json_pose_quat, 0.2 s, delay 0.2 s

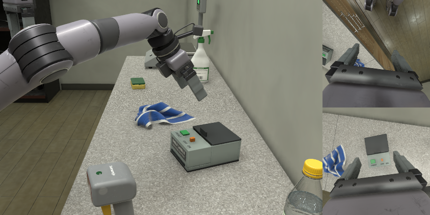R 592 -470 1094, 50 -22 -84, -41 -91 0, 94. L 340 -27 1205, 0 0 -100, 0 100 0, 94. Camera -29 -960 1361, 66 65 -38, 70 -71 1
{"right": {"position": [0.592, -0.470, 1.094], "rotation": [0.058, 0.938, -0.200, 0.279], "gripper": 0.094}, "left": {"position": [0.340, -0.027, 1.205], "rotation": [0.000, 0.000, 1.000, 0.000], "gripper": 0.094}}

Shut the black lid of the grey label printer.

{"done": true}
